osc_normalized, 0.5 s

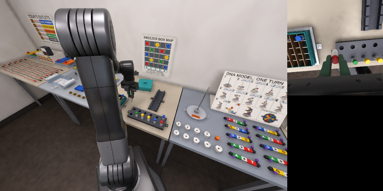R 448 -193 939, 0 0 -100, -76 -65 1, 17. Base. Camera -94 -37 1443, 67 -32 -67, -43 -90 0

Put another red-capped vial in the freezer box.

[0.562, 0.333, -0.012, 0.000, 0.000, 0.000, 0.75, 0.000, 0.000, 0.000]
